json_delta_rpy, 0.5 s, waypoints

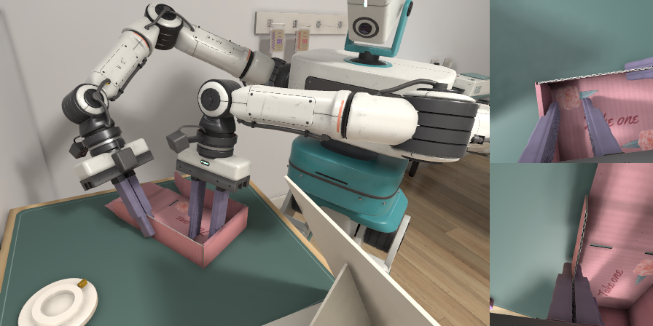R 506 -215 22, -3 53 -84, -100 -6 0, 1. L 457 -118 27, 21 3 -98, 7 -100 -2, 35. Base. Camera 779 184 433, -72 -49 -49, -59 80 6

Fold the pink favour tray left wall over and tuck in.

{"right": {"position": {"x": -0.7, "y": -1.7, "z": -3.1}, "rotation": {"roll": -0.4, "pitch": 0.2, "yaw": 0.5}, "grip": 0.00}, "left": {"position": {"x": 1.0, "y": -6.1, "z": 8.7}, "rotation": {"roll": -1.1, "pitch": 0.0, "yaw": 0.1}}, "base": {"forward": 0.0, "left": -0.2, "turn_left": 0.0}}
